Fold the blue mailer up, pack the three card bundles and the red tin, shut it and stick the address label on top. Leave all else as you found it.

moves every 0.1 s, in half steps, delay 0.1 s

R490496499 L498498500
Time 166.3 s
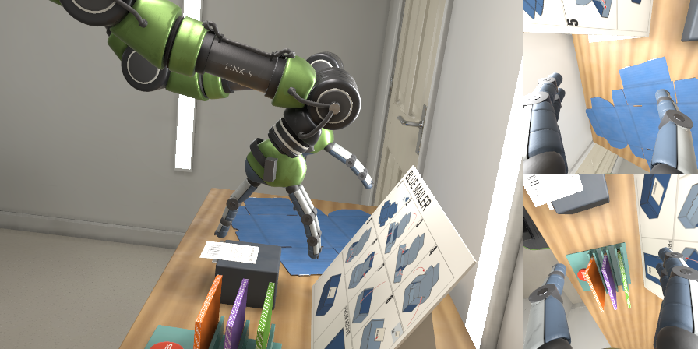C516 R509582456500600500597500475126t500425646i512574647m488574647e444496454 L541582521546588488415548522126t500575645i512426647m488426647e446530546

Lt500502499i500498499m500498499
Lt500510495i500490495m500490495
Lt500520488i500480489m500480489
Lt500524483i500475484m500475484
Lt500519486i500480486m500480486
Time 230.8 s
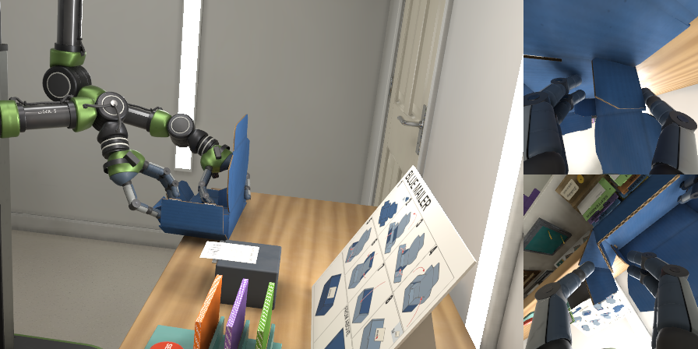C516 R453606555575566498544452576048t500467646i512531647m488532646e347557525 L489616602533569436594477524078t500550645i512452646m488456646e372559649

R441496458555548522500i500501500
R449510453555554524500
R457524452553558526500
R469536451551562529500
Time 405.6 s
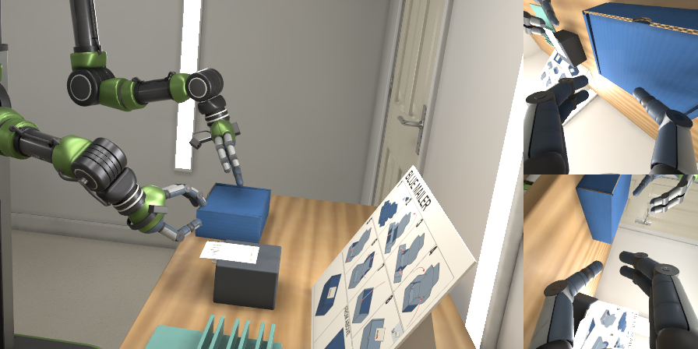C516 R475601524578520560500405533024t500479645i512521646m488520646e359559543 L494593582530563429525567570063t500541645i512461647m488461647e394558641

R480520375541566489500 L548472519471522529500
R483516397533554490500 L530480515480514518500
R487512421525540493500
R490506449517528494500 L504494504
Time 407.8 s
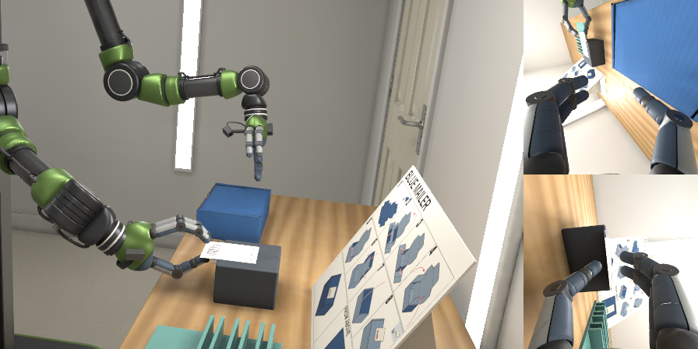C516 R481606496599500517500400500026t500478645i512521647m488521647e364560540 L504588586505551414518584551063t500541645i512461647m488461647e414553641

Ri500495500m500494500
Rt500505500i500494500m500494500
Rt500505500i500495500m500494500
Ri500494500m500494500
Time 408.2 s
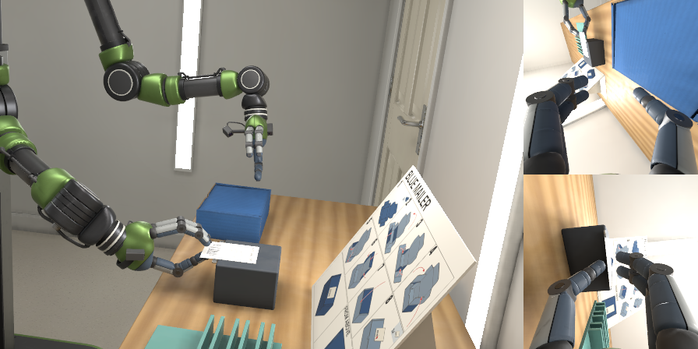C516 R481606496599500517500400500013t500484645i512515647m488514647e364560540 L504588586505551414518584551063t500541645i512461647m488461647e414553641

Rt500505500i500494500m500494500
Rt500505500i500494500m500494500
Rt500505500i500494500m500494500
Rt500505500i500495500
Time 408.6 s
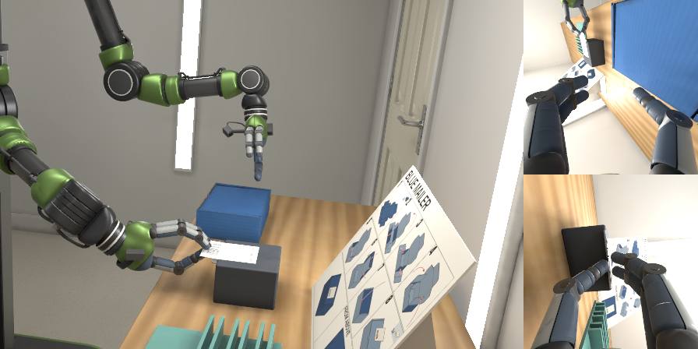C516 R481606496599500517500400500000t500490645i512508647m488508647e364560540 L504588586505551414518584551063t500541645i512461647m488461647e414553641

Rt500502499i500498499m500497499
Rt500505497i500495497m500495497
Rt500509495i500493496m500492496
Rt500510495i500492496m500492496
hold
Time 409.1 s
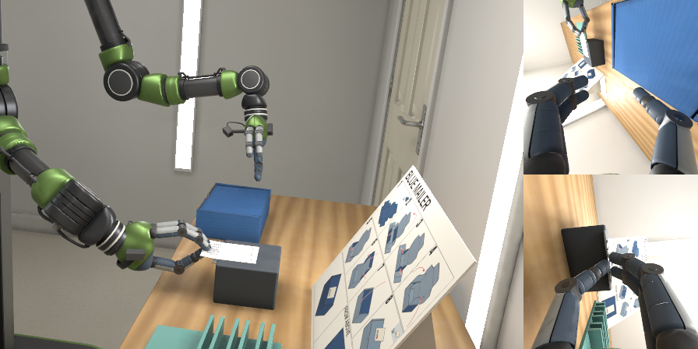C516 R481606496599500517500400500000t500492645i512506646m488505647e364560540 L504588586505551414518584551063t500541645i512461647m488461647e414553641

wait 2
R498482500
R496466500
R494450501
R490442501
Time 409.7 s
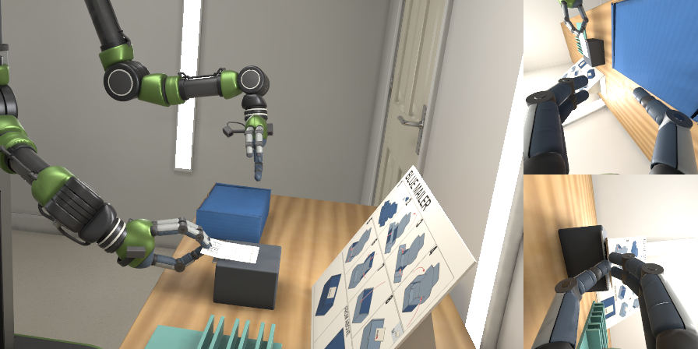C516 R481604496599500517500400500000t500492645i512506646m488505646e364560540 L504588586505551414518584551063t500541645i512461647m488461647e414553641

R486436504
R485434508
R492442519500498502500
R502454536501494506500
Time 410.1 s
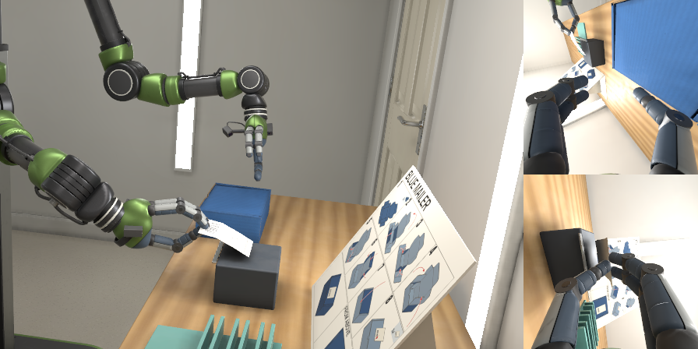C516 R479594496599500516500400500000t500493645i512506646m488505646e361559543 L504588586505551414518584551063t500541645i512461647m488461647e414553641

R519462564499490510500
R534466591500488514500
R543470616500488520500
R543478634501488524500
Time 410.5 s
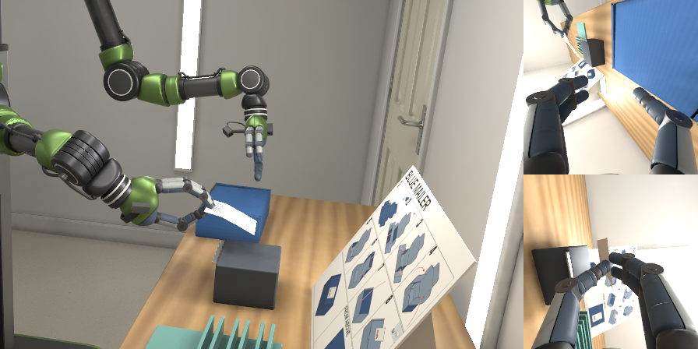C516 R482587505598505521505400500000t500493645i512506646m488505646e358559544 L504588586505551414518584551063t500541645i512461647m488461647e414553641

R534488647501494526500
R525498652501498524500
R509508656502504520500
R497514657502508516500
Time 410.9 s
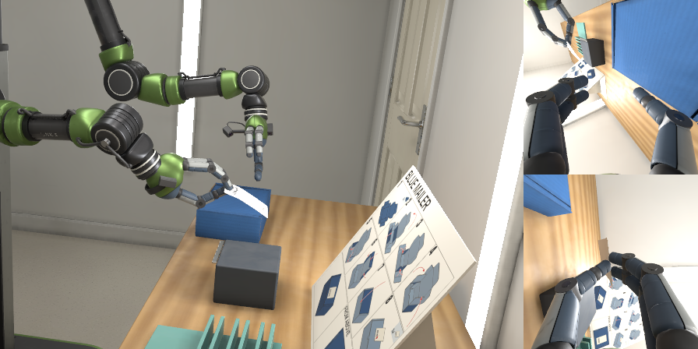C516 R488585528595519524520402500000t500493645i512506646m488505646e356559541 L504588586505551414518584551063t500541645i512461647m488461647e414553641

R487518658501510512500
R483518657501510508500
R480518649500510504500
R479520637500510500500
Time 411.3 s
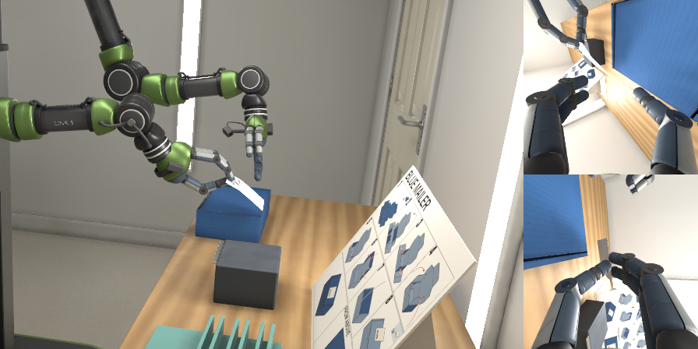C516 R488588554594527519528404498000t500493645i512506646m488505646e354559537 L504588586505551414518584551063t500541645i512461647m488461647e414553641

R482516611
R485512580502504498500
R489506547
hold
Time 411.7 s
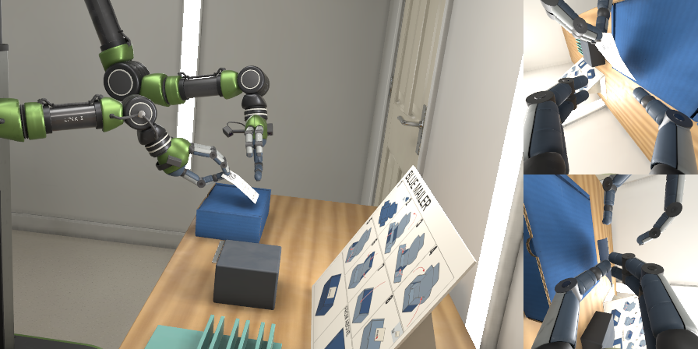C516 R485591574595527514527404497000t500493645i512506646m488505646e356559533 L504588586505551414518584551063t500541645i512461647m488461647e414553641

hold
hold
L498500500
hold
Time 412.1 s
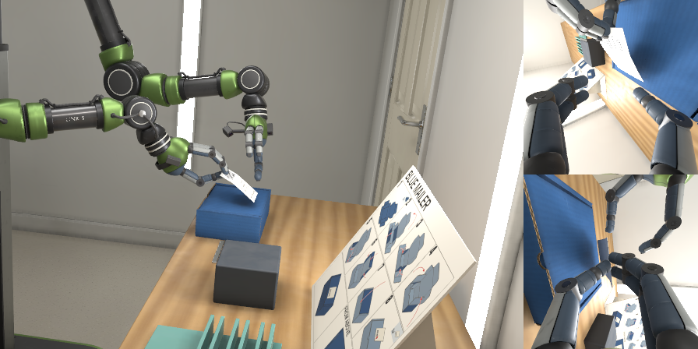C516 R484591577595526514527404497000t500493645i512506646m488505646e357559533 L504588586505551414518584551063t500541645i512461647m488461647e414553641

R498506500 L495504494
R498518500 L488510481
R498530498 L485514477
R498536498
R496530498 L495504492500500500500
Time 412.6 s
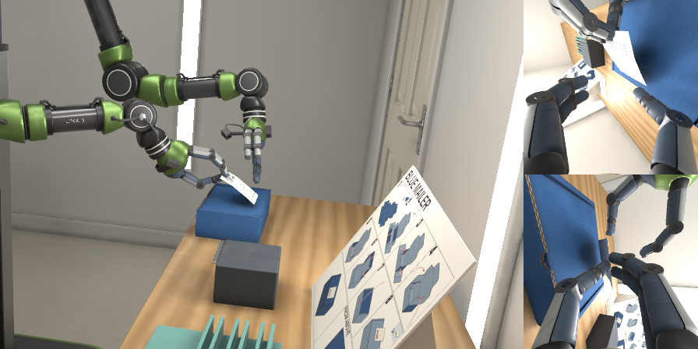C516 R484594577595526514527404497000t500493645i512506646m488505646e357559533 L503589584504551414518584551063t500541645i512461647m488461647e413553640

hold
hold
R498502500
hold
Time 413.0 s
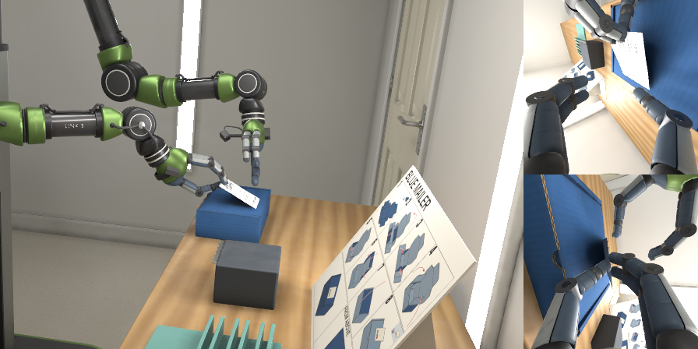C516 R484598577595526514527404496000t500493645i512506646m488505646e357559533 L503590583504551414518584551063t500541645i512461647m488461647e413553640

hold
R498498500 L484496484
L472496467
L466502447
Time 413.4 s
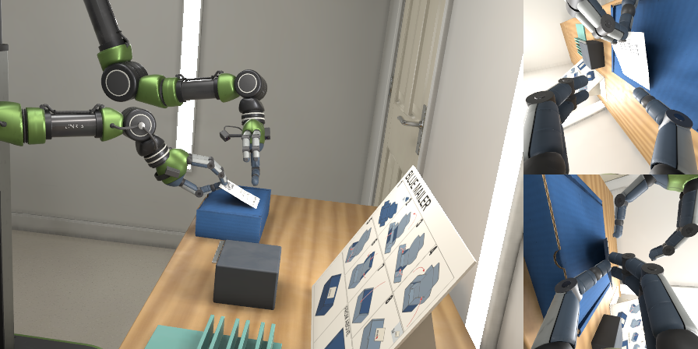C516 R484598577595526514527404497000t500493645i512506646m488505646e357559533 L502590582504551414518584551063t500541645i512461647m488461647e413553640

L467512441
R500498500 L476524450
R504498500 L484532467
R506498499 L492536483
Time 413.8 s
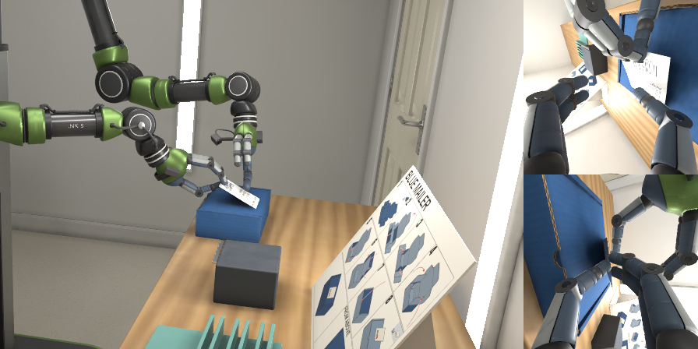C516 R484598577595526514527404497000t500493645i512506646m488505646e357559533 L497591573504551414518584551063t500541645i512461647m488461647e410554638

R506498499 L495538492
L496536496
L496534498
R500498500 L494524499
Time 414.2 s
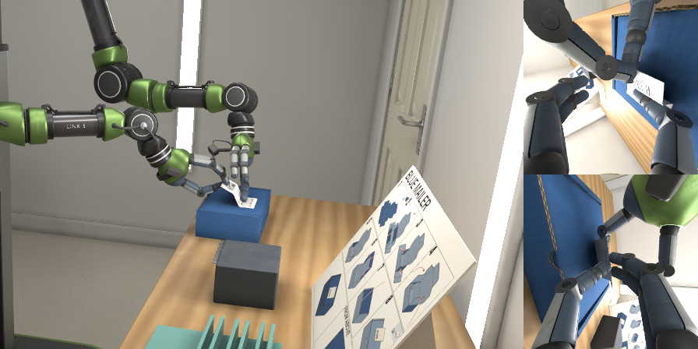C516 R485598576595527514527404497000t500493644i512506646m488505646e358559534 L497598571504551414518584551062t500540645i512461647m488461647e409554637

hold
Lt500508501
Lt500511501
Lt500512501
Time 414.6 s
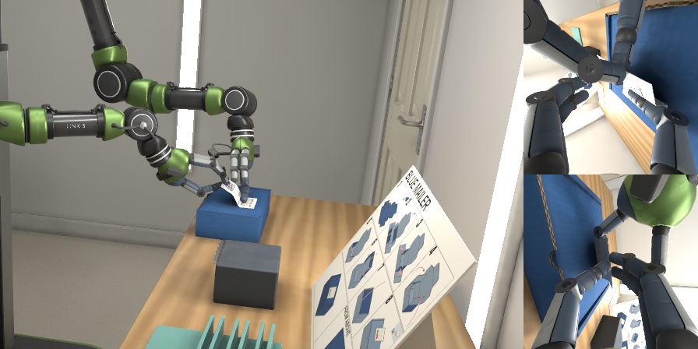C516 R485598576595527514527404497000t500493644i512506646m488505646e358559534 L497599571505552415519583552055t500533644i512461647m488461647e409554637

Lt500514501
Lt500515501
Lt500516501
Lt500517501
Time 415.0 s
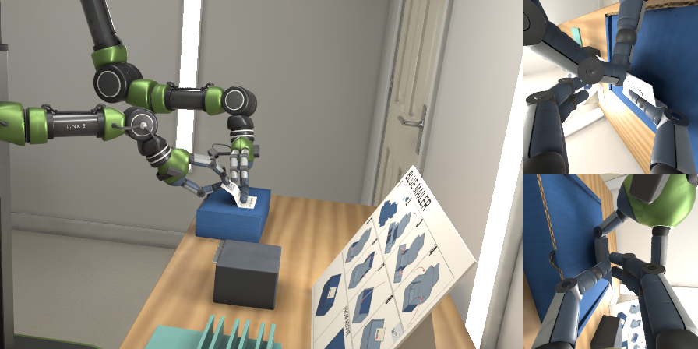C516 R485598576595526514527404496000t500493644i512506646m488505646e358559534 L497599571505552415519583552056t500534644i512461647m488461647e409554637

Lt500519501
Rt500507497i500493497m500494497 L494512499t500520501
R500494500t500503499i500497499m500498499 L494516499t500521501
R500490500t500499500i500501500m500501500 L494520499t500521501
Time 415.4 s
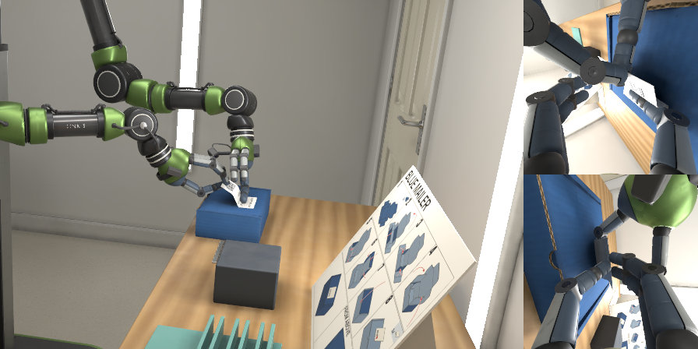C516 R485598576595526514527404496000t500493644i512506646m488505646e358559534 L497599571505552415519583552057t500535645i512461647m488461647e409554637

R498490500t500498500i500502500m500502500 Lt500522500
R494492503t500497500i500503500m500504500 Lt500524500
R492496503t500496500i500504500m500505500 Lt500526500
R490496503t500494500i500507500m500508500 Lt500527500
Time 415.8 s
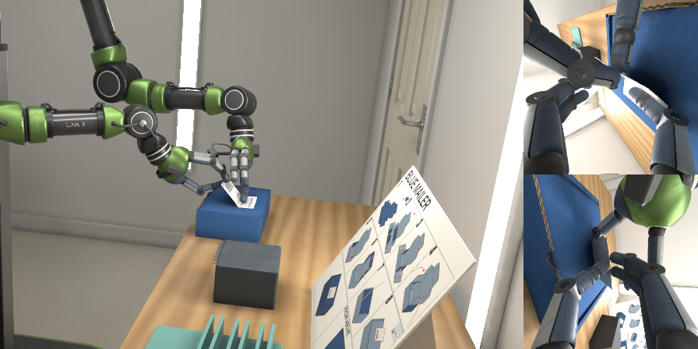C516 R485596576595526514527404497001t500489645i512508646m488507646e358559534 L497599571505552415519583552057t500535645i512461647m488461647e409554637

R488496503t500494500 Lt500528499
R486496502t500495499 Lt500529499
R486496502t500498499 Lt500530498
R486496504 Lt500531498
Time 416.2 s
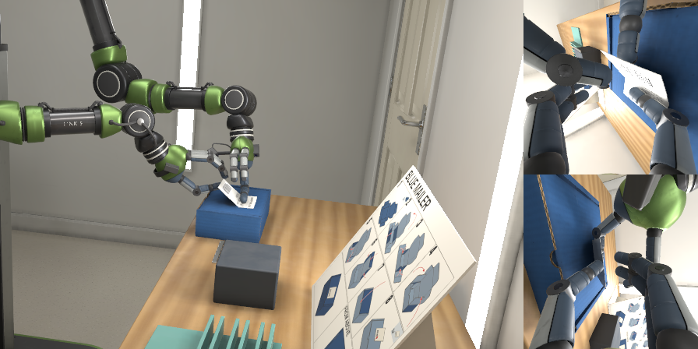C516 R483596577595526514527404497017t500480646i512514646m488514646e356559533 L497599571505552415519583552057t500535645i512461647m488461647e409554637

R484496504t500504499 Lt500532498
R484496504t500507498 Lt500533498
R482494504t500509498 Lt500534497
R480492504t500511497 Lt500535497
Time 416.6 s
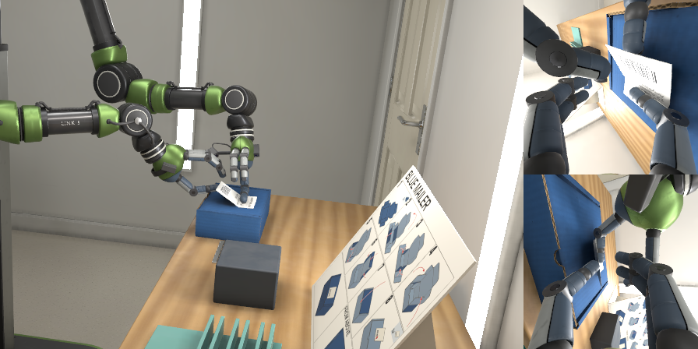C516 R482596577595526514527404497023t500475647i512515647m488514646e355559532 L497599571505552415518583552058t500536645i512461647m488461647e409554637

R474492503t500512497 L496522498498502502500t500536496
R468490501t500514496
R451488493t500510497 Lt500537496
R444490482t500501500 L494524501
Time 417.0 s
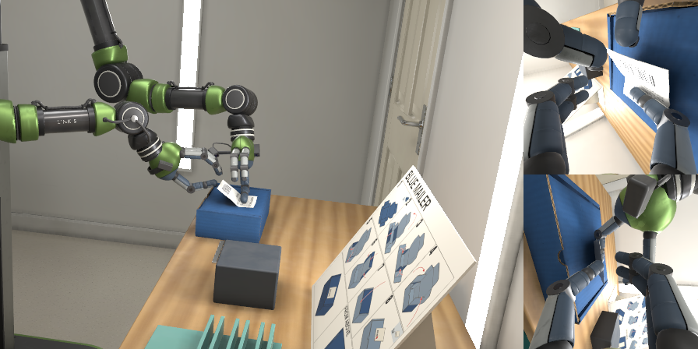C516 R479594577596526514527404497013t500484645i512515647m488514646e353558531 L497599571505552415518583552059t500537645i512461647m488461647e410554637

R424488468t500498501
R409484460t500497501 Lt500535495
R409482460t500498501
R424484466
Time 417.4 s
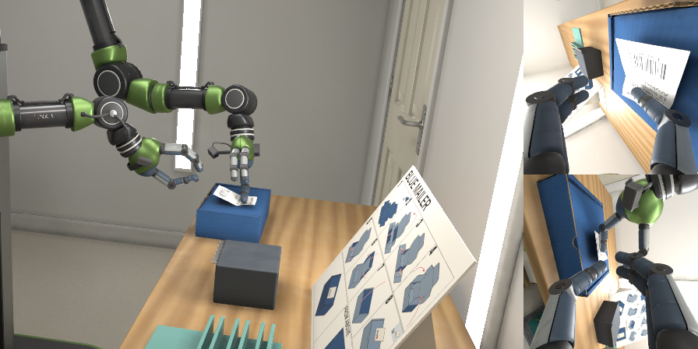C516 R467592573595526514527404497012t500485645i512515647m488514646e342556525 L497598571505552415519583552060t500538645i512461647m488461647e410554637

R453490479 L494526503
hold
hold
hold
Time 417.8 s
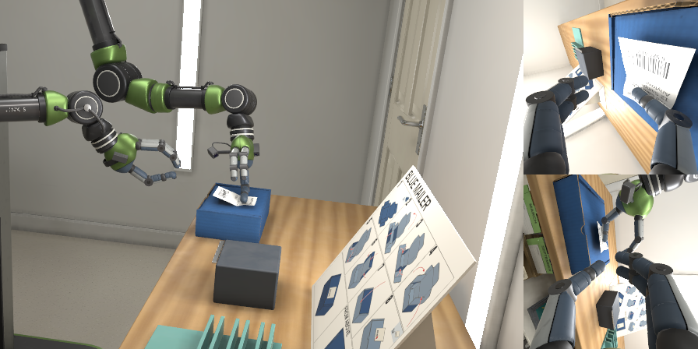C516 R456590569595526514527404496014t500484645i512515647m488514646e333551519 L497598571505552415519583552061t500539645i512461647m488461647e410554637

hold
hold
R504502500
R506504499
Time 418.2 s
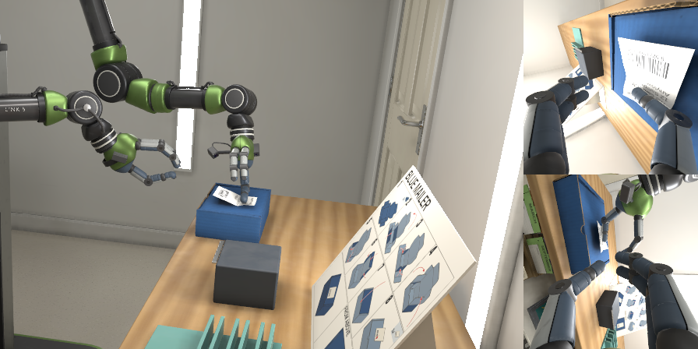C516 R456590569595526514527404496014t500484645i512515647m488514646e333551519 L497598571505552415519583552061t500539645i512461647m488461647e410554637

hold
hold
R504502502
hold
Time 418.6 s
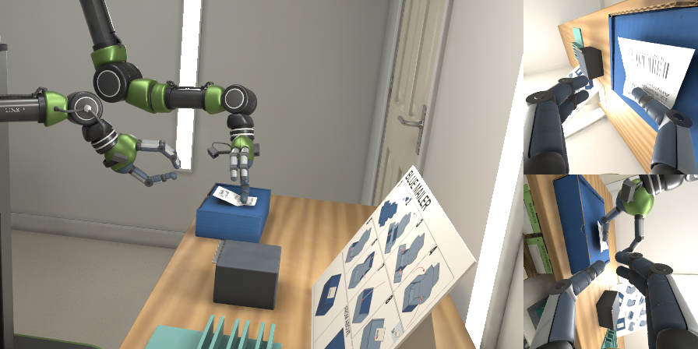C516 R457590568595526514527404497014t500484645i512515647m488514646e333551520 L497598571505552415519583552061t500539645i512461647m488461647e410554637

hold
Rt500495500i500505500m500506500 L494502503
Rt500487500i500514500m500514500 L498482502
Rt500481500i500520500m500520500 L514482502t500533496
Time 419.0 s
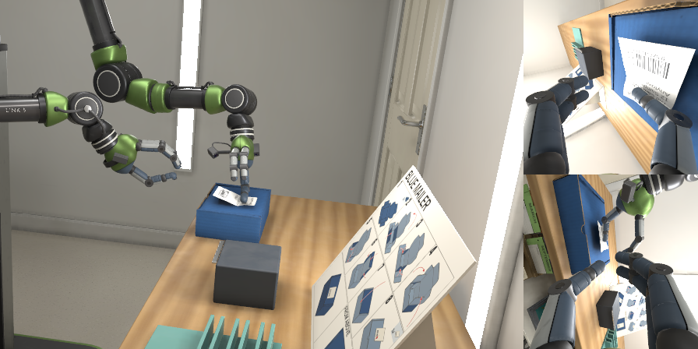C516 R457591569595526514527404496015t500483646i512515646m488515646e333552520 L497598570505552415519584552062t500540645i512461647m488461647e410554637

Ri500516500 L530492503t500527496
L532516502t500520497
L520536502t500515497
Rm500501500 L508538503t500513498
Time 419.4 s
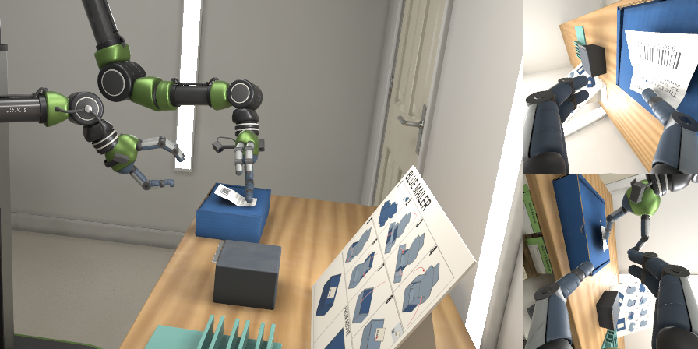C516 R457590569595526514527404496051t500465646i512534647m488534646e333552520 L500595570504552414518584551076t500554645i512461647m488461647e413553636

L502530500t500513499
L502510496t500515499
L495492494t500516500
L468490497t500515500
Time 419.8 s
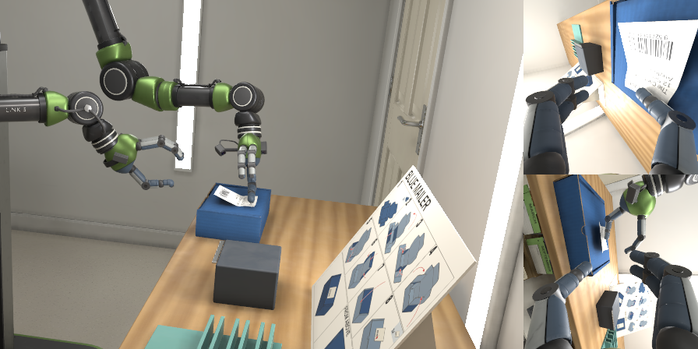C516 R457590569595526514527404497054t500464646i512535647m488535646e333551520 L501597571504553415518583552067t500545645i512461647m488461647e414552636

L442500502t500512500
L440520506t500506499
L456534507t500504499
L478534504t500503499
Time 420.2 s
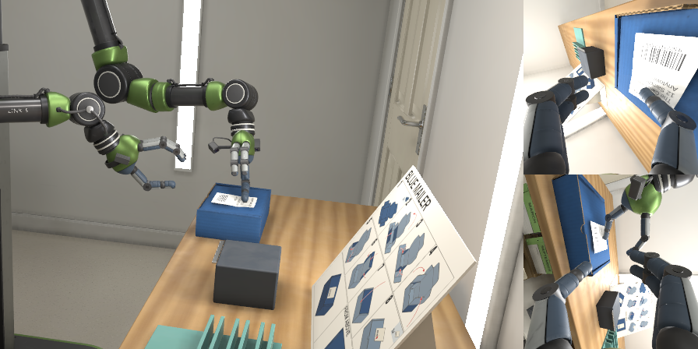C516 R458591568595527514527404496054t500464646i512535647m488535646e333552520 L496596571504552415519583552072t500550646i512461647m488461647e408555637

L488526501t500505500
L492504499t500508500
L488486499
L476484501
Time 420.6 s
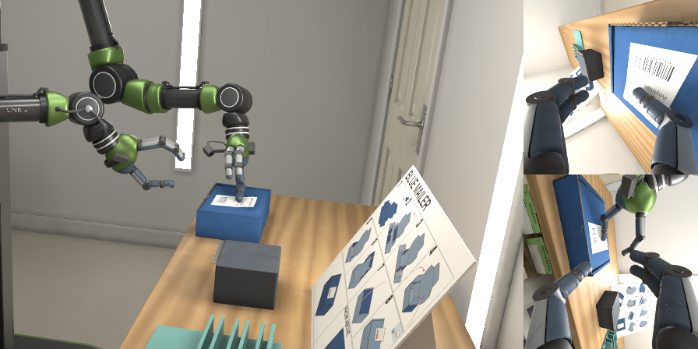C516 R457591569595526514527404497054t500464646i512535647m488535646e333552520 L494598572505552415519583552063t500541645i512461647m488461647e406555638

L466492504
L468512505t500503500
L478528504t500500501
L490528501t500500501
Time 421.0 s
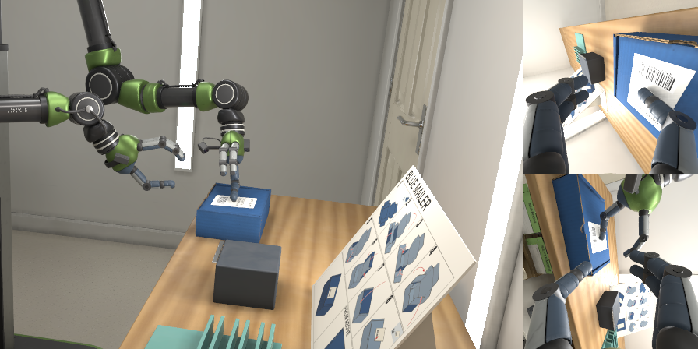C516 R457591568595526514527404496054t500464646i512535647m488535646e333552519 L490596572504552415518584552069t500547646i512461647m488461647e403556639

L494520501t500502500
L496500498
L494482497
L480480500t500508500
